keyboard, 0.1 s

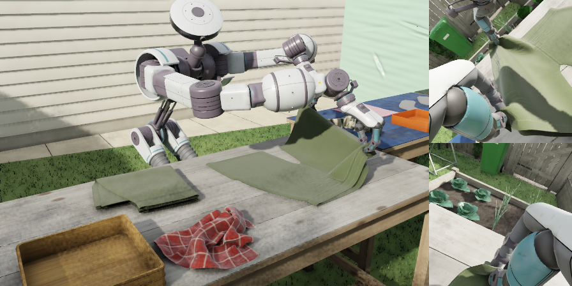R 532 459 1248, 19 98 10, 55 -2 -84, 0, tips 22 37 153, 29 58 153, 5 56 153. L 404 386 1612, 12 99 7, -45 -1 89, 0, tips 24 -64 148, 30 -83 153, 7 -51 149. Base. Camera 1383, -1 33 94, 100 2 0

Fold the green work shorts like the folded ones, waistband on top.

R> a4 r4 s2 L> a5 r6 s3
